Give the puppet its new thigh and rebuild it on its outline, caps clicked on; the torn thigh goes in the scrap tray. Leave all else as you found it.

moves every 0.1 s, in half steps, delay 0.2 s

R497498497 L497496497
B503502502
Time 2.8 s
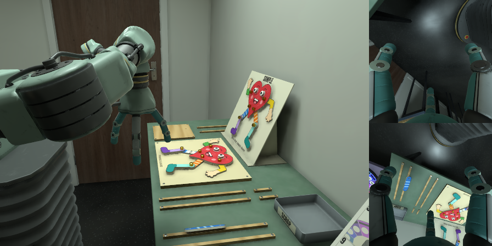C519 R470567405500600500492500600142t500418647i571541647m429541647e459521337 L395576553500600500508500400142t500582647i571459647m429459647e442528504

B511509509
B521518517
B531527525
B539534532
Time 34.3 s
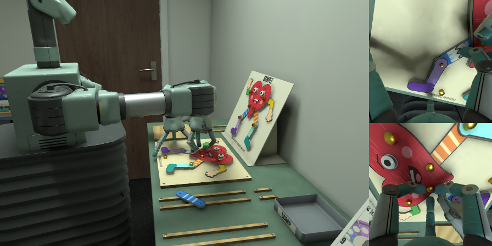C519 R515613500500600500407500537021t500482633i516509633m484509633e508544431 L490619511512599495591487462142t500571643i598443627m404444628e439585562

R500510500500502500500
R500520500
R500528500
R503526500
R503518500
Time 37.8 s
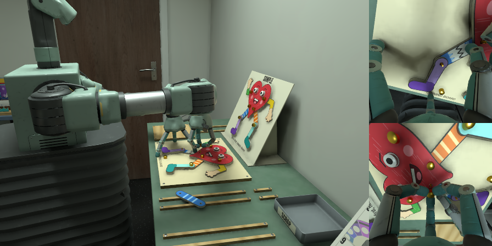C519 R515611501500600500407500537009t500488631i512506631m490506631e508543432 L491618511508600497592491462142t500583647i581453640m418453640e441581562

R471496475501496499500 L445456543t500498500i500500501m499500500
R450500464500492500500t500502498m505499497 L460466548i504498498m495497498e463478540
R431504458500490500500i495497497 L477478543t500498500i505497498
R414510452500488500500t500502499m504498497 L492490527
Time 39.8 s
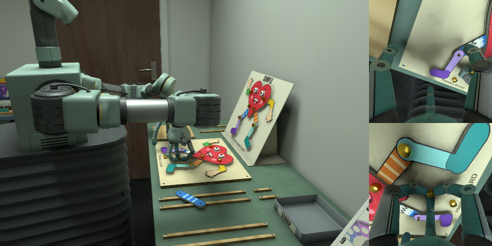C519 R493620488500600500404500528014t500485632i514507632m487507632e510549422 L482609521505600498592495462142t500579647i568461647m432461647e435571572

R499476499t500494501i506504501m494503501
R499464499t500498501i502501501m498501501
R499458496i499500500
R496444493500494500500t500501500m501499500
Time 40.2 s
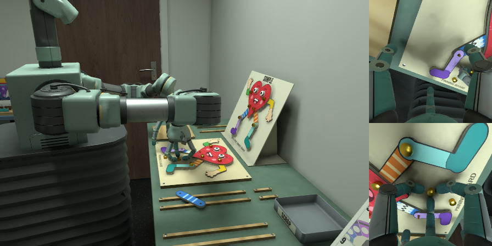C519 R493619488500600500404500527029t500478632i520511632m481511632e510548421 L482609521505600498592495462142t500580647i569460647m431460647e435571572

R492430486500486500500t500501500 L503496497
R487426477500472500500 L517492495500496500500
R480436467500460500500 L540488490500492500500
R477452461500454500500 L567484476501484501500
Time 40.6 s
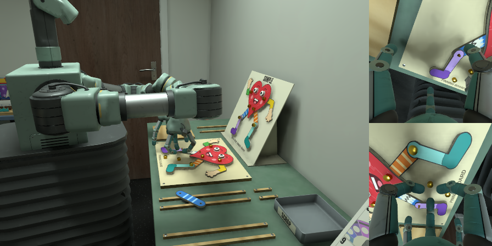C519 R493609487500600500403500523027t500479633i518511632m481511633e511542420 L482609521505600498592495462142t500580647i569460647m431460647e435571572

R475464458500450500500 L591484460500476503500
R476476459500452500500 L607484445500466503500
R477484461499456501500 L613488433500460503500e591482407
R481490468499464501500 L615492426503456503500e590488392
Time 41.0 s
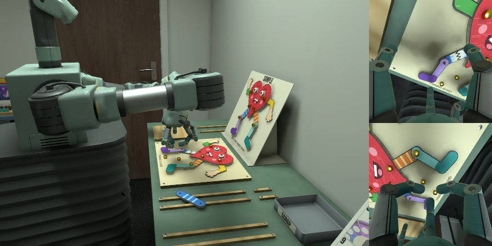C519 R489602481501600500400501497027t500479633i518511632m481510633e511534416 L494607517503600498596496472142t500580647i569460647m431460647e443569567

R485494475500472500500 L609498423503456503500e587490382
L602504425503456503500
R493496493500492500500 L592508431501460501500
L571514445500468500500
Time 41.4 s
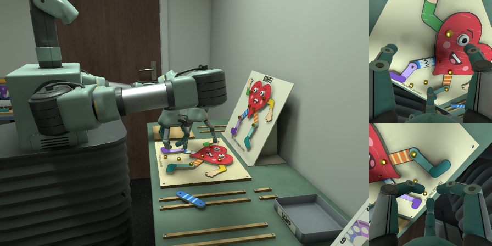C519 R487600477500600500403500477027t500479633i518511632m481510633e511532412 L513606505501600500600499496142t500580647i569460647m431460647e457565551

L548516461501476499500
L525512477
hold
hold
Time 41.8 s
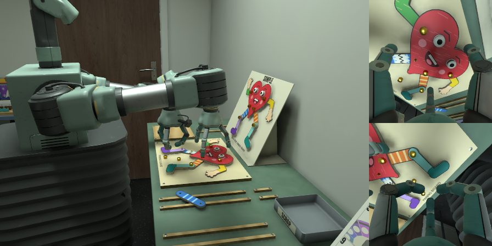C519 R486600476500600500403500475027t500479633i518511632m481510633e511531412 L524609497500600500599500514142t500580647i569460647m431460647e466564535

hold
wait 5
R496498501 L497496503
hold
hold
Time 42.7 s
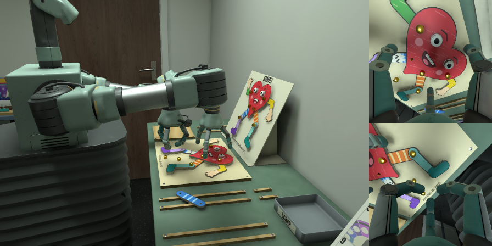C519 R486600476500600500403500475027t500479633i518511632m481510633e511531412 L525609496500600501599500515142t500580647i569460647m431460647e467565532

hold
hold
L497512503
L496528504500498500500
L496540504
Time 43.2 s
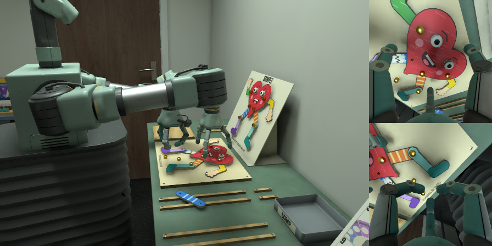C519 R486600476500600500403500475027t500479633i518511632m481510633e511531412 L525609496500600501599500515142t500580647i569460647m431460647e467565533

L497538503
L497526500
hold
L497502500
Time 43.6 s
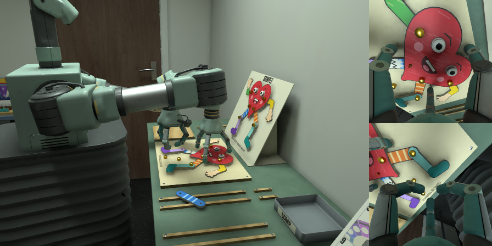C519 R486600476500600500403500475027t500479633i518511632m481510633e511531412 L525616497500600500599500516142t500580647i569460647m431460647e466569532

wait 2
Lt500491500i493504500m506504500
Lt500487500i490506500m510506500
Lt500489500i491505500m509506500
Lt500493500i491505500m509506500
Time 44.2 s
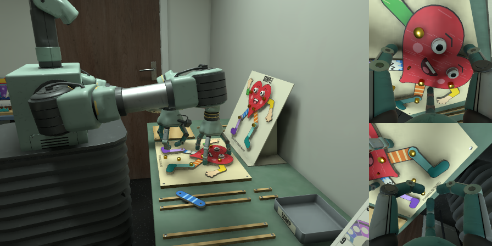C519 R486600476500600500403500475027t500479633i518511632m481510633e511531412 L525617497500600500599500516140t500577647i567461647m433461647e465570532

Lt500499500i500500499m500501500
Lt500500502i492505502m508505502
Lt500493503i484510503m517509503
Lt500487502i478513502m523513502
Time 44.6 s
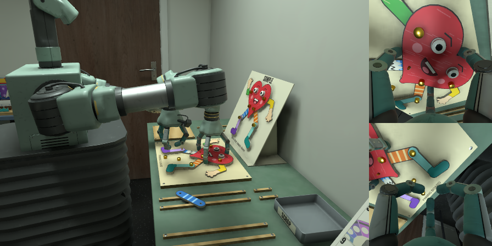C519 R486600476500600500403500475027t500479633i518511632m481510633e511531412 L525617497500600500599500516122t500568647i560465646m440465646e465570532

R497498500 L499496501
L499494501m520512501
L499488501
L497480500
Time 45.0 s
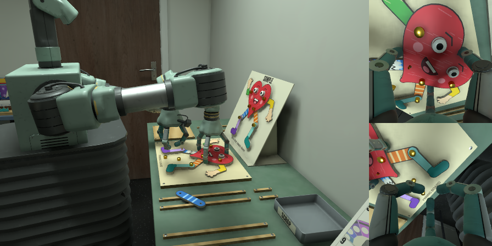C519 R486600476500600500403500475027t500479633i518511632m481510633e511531412 L525616497500600500599500516119t500568648i558467647m442466647e465570532

L497472500m519512501
L497468500
L497472500
L497480500
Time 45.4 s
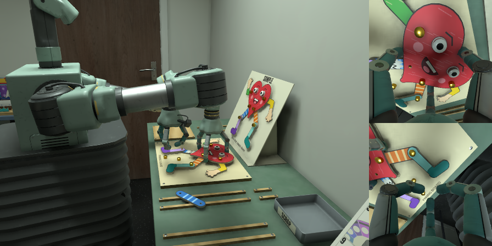C519 R486600476500600500403500475027t500479633i518511632m481510633e511531412 L525614497500600501599500516119t500568648i558467648m442467647e466568532

hold
Li481512501
hold
hold
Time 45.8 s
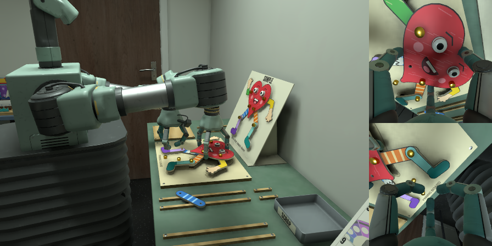C519 R486600476500600500403500475027t500479633i518511632m481510633e511531412 L525611497500600501599500516119t500569648i557467648m442467647e466566533

hold
Rt500494500i505503500m495503500 L495488513
L492480529i481512501m518512502
L487476553
Ri502501500 L482478574
L475482594
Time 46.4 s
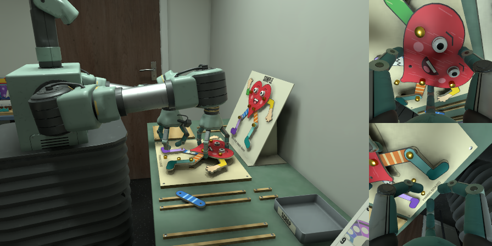C519 R486600476500600500403500475036t500474633i522513632m478513633e511531412 L525610499500600501599500516119t500569648i558468648m442468648e465565536

R499498501 L475484611
R504498516 L471486622i482513501m518511501e458506572
R509498533 L471486628
R516500559 L470490632
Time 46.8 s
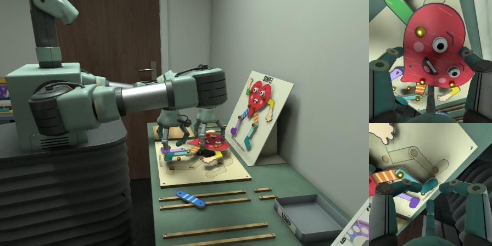C519 R486600476500600500403500475038t500473633i523514632m476513633e511531412 L522608513500600501599500516119t500569648i558468648m442468648e461564545

R524504579 L468490633
R529510596 L468492633
R531516604 L470492632
R530526603 L471492625
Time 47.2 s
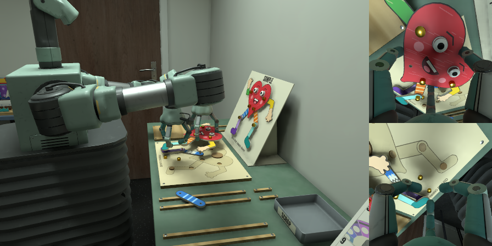C519 R488601484500600500403500475038t500473633i523514632m476513633e510532419 L518606534500600500599500516119t500569648i558469648m442468648e453564557

R529534596 L473494615
R523544574 L475494600
R515548549 L480494584m517512501
R506542524 L483494564
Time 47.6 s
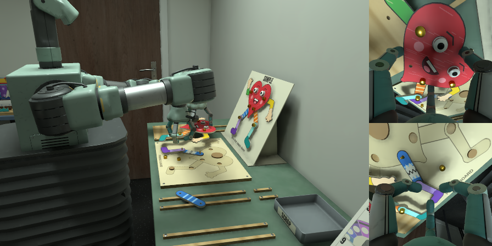C519 R494605502500600499403499475038t500473633i523514632m476513633e506535433 L513606556500600500599500516119t500569648i558469648m442468648e445564566

R503528509503500500500 L488494546
R500514500 L492496527
Le505508493
hold
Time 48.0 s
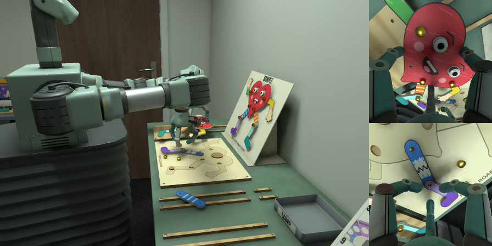C519 R496612508500600500403500475038t500473633i523514632m476513633e504540440 L510606568500600500599500516119t500570648i558469648m442469648e442564569

R499498499 Li483513501
L497494497
L497494497500502500500
hold
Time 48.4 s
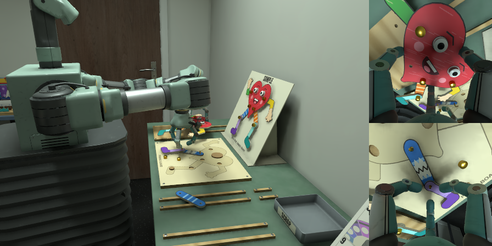C519 R496613508500600500403500475038t500473633i523514632m476513633e504541439 L510606570500600500599500516119t500570648i558469648m442469648e441565569

hold
hold
hold
hold
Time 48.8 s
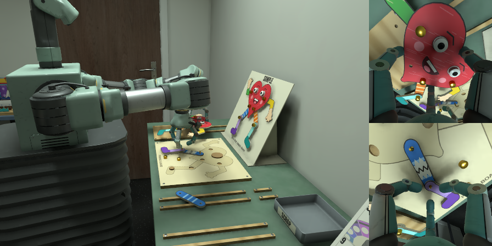C519 R496613509500600500403500475038t500473633i523514632m476513633e504541439 L510606570500600500599500515119t500570648i558470648m442469648e441564569

R499496496 L499494496m516512501
L499494493
R500496494
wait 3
R499510496
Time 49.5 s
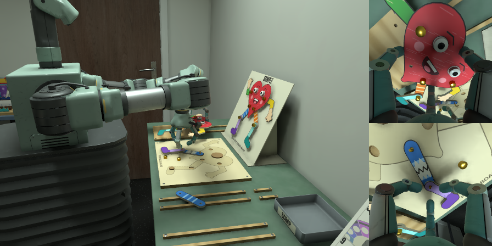C519 R496613508500600500403500475038t500473633i523514632m476513633e504541439 L510605570500600500599500515119t500570647i558470648m442469648e442564569

R499522496
R499530496 Lt501485502i483514501m516512501
R500528497
R499520499499500499500
hold
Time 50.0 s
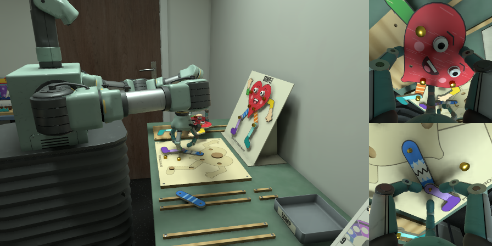C519 R496616508500600500403500475038t500473633i523514632m476513633e505543439 L510605570500600500599500515119t500570647i558470648m442469648e442564569

hold
hold
hold
Rt500510500i493496500m507496500
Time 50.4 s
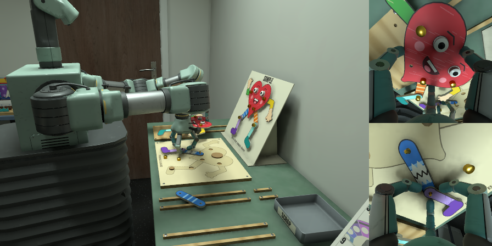C519 R496619508500600499403500475038t500473633i523514632m476513633e504544440 L510605570500600500599500515119t500571647i558470648m442470648e442564569

Rt500502500i499499500m502499500
Rt500503498i496498498m504498498
Rt500503500i496497500m505498500
Rt500505500m504498500
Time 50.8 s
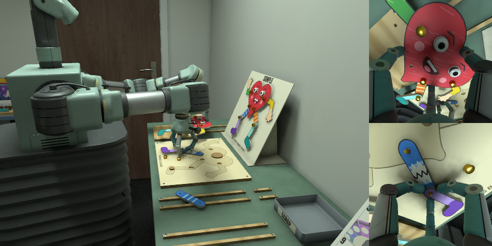C519 R496619508500600499403500475030t500477633i520512632m480511633e504544440 L510605570500600500599500515119t500571647i558470648m442470648e442564569

R499496496t500503501i499499501m501500501
Rt500499500m501500499
Rt500500499i496498498m504498498
Rt500503498i493497496m507496496
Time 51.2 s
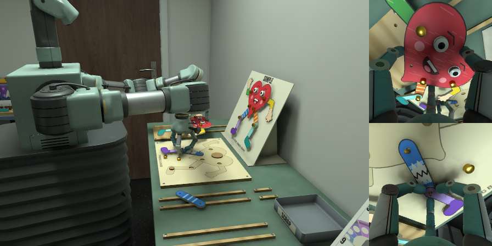C519 R496618508500600500403500475025t500480633i518510633m481511633e504544440 L510605570500600500599500515119t500571647i558470648m442470648e442564569

Rt500502499i495498497m505497497 Lt501484502i484513501m515512501
R500492497t500501499
R499484499m506498497
R499474499t500502499i494498497m507497497
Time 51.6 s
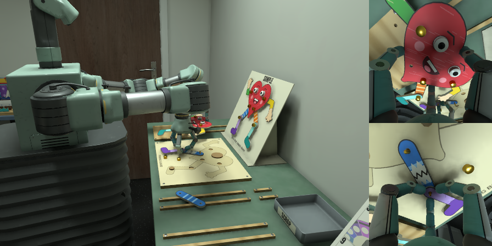C519 R496618508500600499403500475025t500481632i518509633m481510633e504544440 L510605570500600500599500515119t500571647i558470648m441470648e442564569

R497468497
R502462493m507497496
R506456486
R522452468i493498496
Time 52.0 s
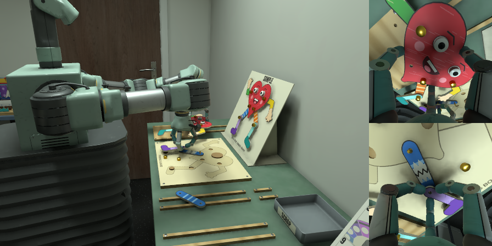C519 R496614508500600500403500475025t500480632i518509633m481510633e504541439 L510605570500600500599500515119t500571647i558470648m441470648e442564569

R543450444t500503498
R562460420m508497495
R576474402501500501500
R582494394
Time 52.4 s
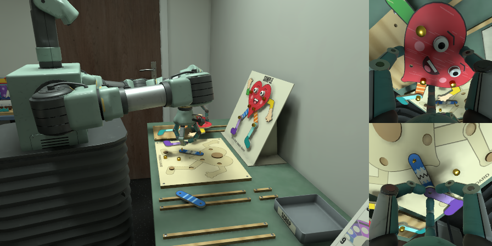C519 R501608503500600500403500475025t500480632i518509633m481510633e506537435 L510605570500600500599500515119t500571647i558470648m441470648e442564569

R583514393
R573536405
R557556426i492497496
R536564450m509496495
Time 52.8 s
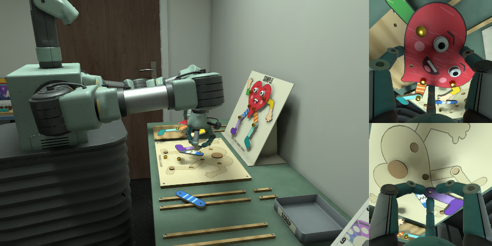C519 R514607486500600500403500475025t500481632i518509633m482510633e511535418 L510605569500600500599500515119t500571647i558470648m441470648e442564569

R518560472
R506544489t500504498i491497495 Lt501484502i484514501m514511501
hold
R499510499
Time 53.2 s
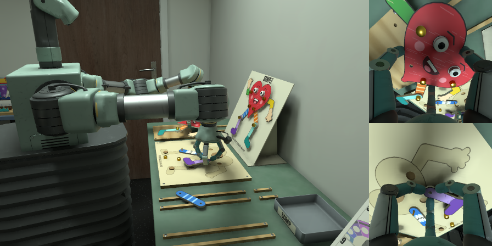C519 R521617478499600500403499475025t500480632i519509633m482510633e512541410 L510605570500600500599500515119t500571647i558470648m441470648e441564569

R497502497501500499500
R497498497
hold
Rt500503499i493498497m507497496
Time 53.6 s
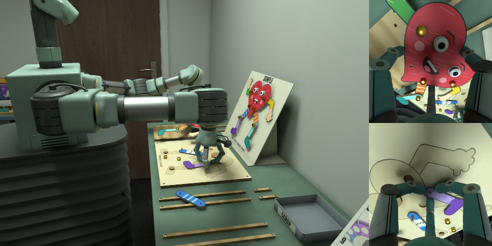C519 R521620478500600500403500475025t500481632i519509633m482510633e512543410 L510605570500600500599500515119t500571647i558471648m441470648e441564569

Rt500501500i498499499m502499499
Rt500499500i501500500m499500500
R499498499t500497500i502501500m498501500
R499496499500498500500t500496500i503502500m497502500
R499488499t500491500i508505500m492505500
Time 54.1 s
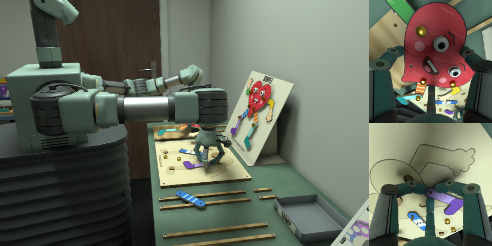C519 R521620478500600501403500475024t500481632i519509633m482510633e513543409 L510605570500600500599500515119t500571647i558471648m441470648e441564569

R496476501t500491501i507506500
R487460512500494500500
R474452527500488500500
R453452555500478500500t500499500
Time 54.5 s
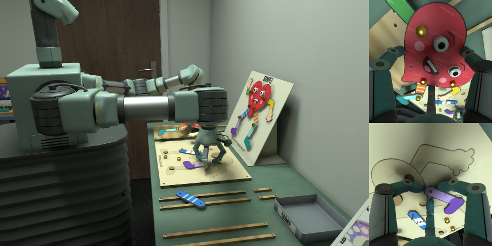C519 R521618478500600500403500474040t500472632i525513633m475514633e512542410 L510605570500600500599500515119t500571647i558471648m441470648e441564569

R436462575500470500500
R423474593500464500500
R419484597500462500500
R420496593500464500500
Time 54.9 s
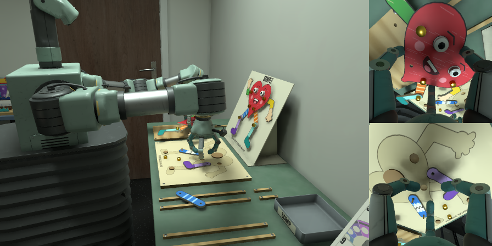C519 R513611487500600500408500462046t500469633i527515633m473515633e511537420 L510605570500600500599500515119t500571647i558471648m441470648e441564569

R428504584500468500500
R442514564500474500500
R460518545500482500500 Lt501484502m513511501
R478514523
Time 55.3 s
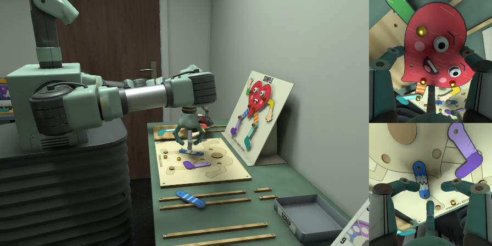C519 R501610503500600500417500444046t500469633i527515633m473515633e506537436 L510605570500600500599500515119t500571647i558471648m441470648e441564569

R490506510503496500500
R496500501503498500500
hold
hold
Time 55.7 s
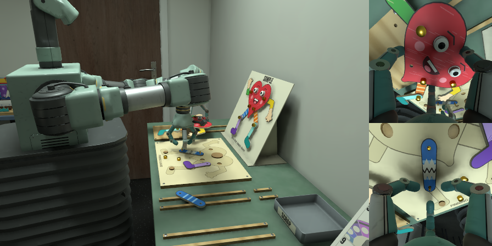C519 R497613508500600499421499439046t500469633i527515633m473515633e504538439 L510605570500600500599500515119t500571647i558471648m441470648e442564569

hold
hold
R500514497
R500530497499498499500 Lt501484502i485514500
R500542497
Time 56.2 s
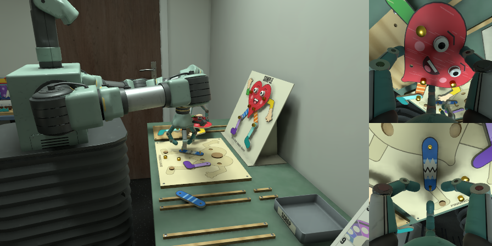C519 R497613508500600500421500439046t500469633i527515633m473515633e504539439 L510605570500600500599500515119t500571647i558471648m441470648e442564569

R500540497
R500526497
hold
R497504497m500501500
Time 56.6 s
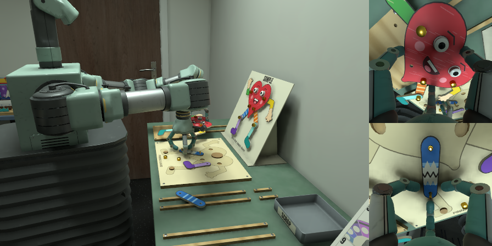C519 R497620508500600499421500438046t500469633i527515633m473515633e504543440 L510605570500600500599500515119t500571647i558471648m441470648e442564569

hold
hold
Rt500507500i493496500m507496500
Rt500510500i490494500m510495500
Rt500511500i490494500m510495500
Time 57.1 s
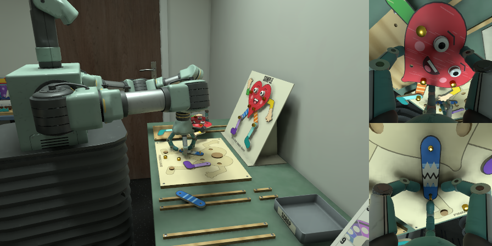C519 R497620508500600500421500438046t500469632i527515632m473515632e504543440 L510605570500600500599500515119t500571647i558471648m441470648e442564569

Rt500501500i498499500m501499500
Rt500500498i498499498m501499498
Rt500502497i495497496m504498496
R499496496m505498497
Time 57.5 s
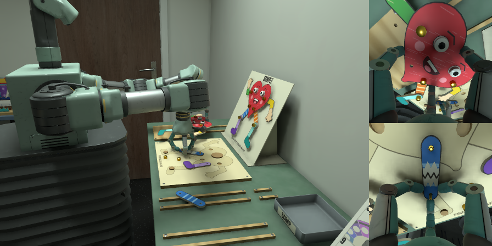C519 R497620508500600500422500438032t500476633i521512633m480512633e504543440 L510605570500600500599500515119t500571647i558471648m441470648e442564569

R499482496t500505498i493496497m506497497
R499470496
R500460497t500504499i495496498m505498499
R503456492i497495498m503499500
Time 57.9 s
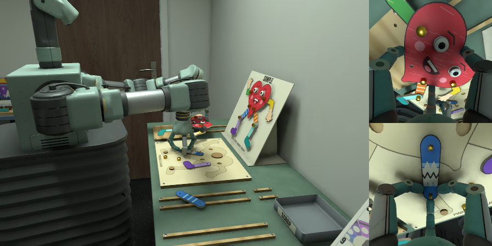C519 R497619508500600499422500438031t500476632i520513632m481511631e504543440 L510606570500600500599500515119t500571647i558471648m441470648e442564569

R514452479501502499500t500503499m500500501
R530452459501504499500
R549454432500506497500m501499499
R566460412500508497500
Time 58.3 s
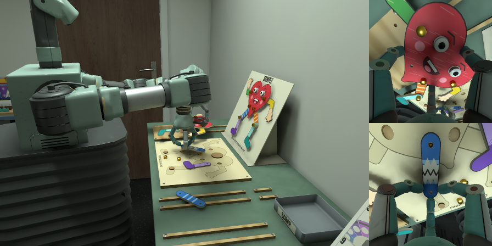C519 R499613506501600500421500438029t500476632i520513632m483510631e505539439 L510605570500600500599500515119t500571647i558471648m441470648e442564569

R576468397500510497500
R583474390500510494500
R585478389500510494500
R585482389500510494500
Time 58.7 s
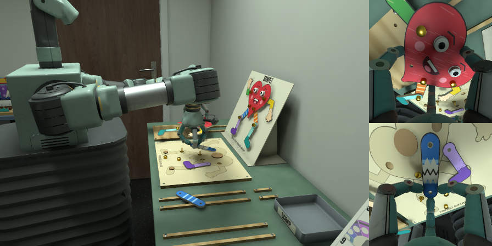C519 R510607492502600500418502442029t500476633i520513632m483510631e509533425 L510605570500600500599500515119t500571647i558471648m441470648e442564569

R583486387500510494500t500504497i497494497
R585488386500510494500
R585488386500510494500m501499499
R585490386500510494500i496494497
